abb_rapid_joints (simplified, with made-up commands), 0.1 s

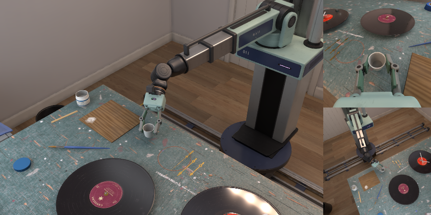R joints 10 86 103 103 53 -44 115, 879 -18 47, 77 43 -47, 49 -87 0, 41. Torso joints 613. Camera 1501 663 879, -56 -55 -62, -68 73 -3
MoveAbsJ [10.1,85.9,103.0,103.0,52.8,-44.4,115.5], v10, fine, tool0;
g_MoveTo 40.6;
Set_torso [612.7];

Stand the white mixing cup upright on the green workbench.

MoveAbsJ [9.8,84.9,101.9,101.9,55.9,-43.4,112.7], v80, fine, tool0;
g_MoveTo 36.0;
